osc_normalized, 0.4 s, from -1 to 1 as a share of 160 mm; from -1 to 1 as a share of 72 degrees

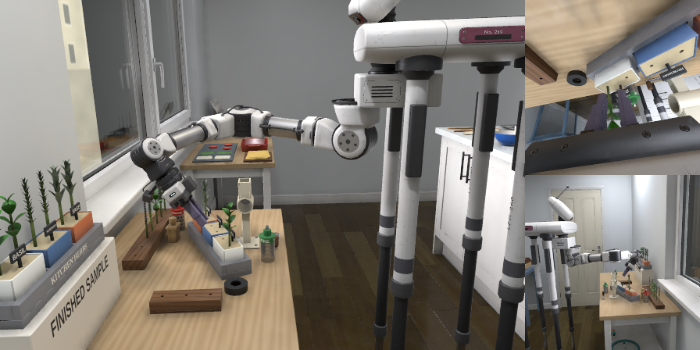R 641 187 145, -57 -9 -82, 16 -99 0, 19. Base. Camera 320 1207 539, 15 -96 -25, -99 -15 -3

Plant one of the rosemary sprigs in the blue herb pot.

[0.359, -0.463, 0.015, 0.002, 0.003, -0.325, 0.64, 0.000, 0.000, 0.000]
